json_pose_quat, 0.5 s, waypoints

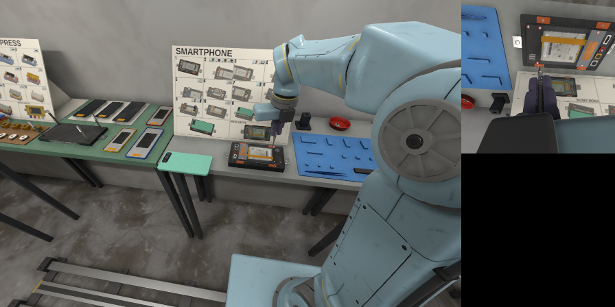R 447 114 100, -1 -1 -100, -28 96 -1, 7. Base. Head 8 46. Camera 20 196 426, 69 10 -72, 14 -99 0
{"arm": {"position": [0.447, 0.114, 0.100], "rotation": [0.005, 0.143, -0.990, 0.006], "gripper": 0.007}, "base": [0.000, 0.000, 0.000], "head": [0.141, 0.802]}

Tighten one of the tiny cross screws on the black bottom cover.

{"arm": {"position": [0.451, 0.111, 0.103], "rotation": [0.008, 0.400, -0.916, 0.007], "gripper": 0.000}}
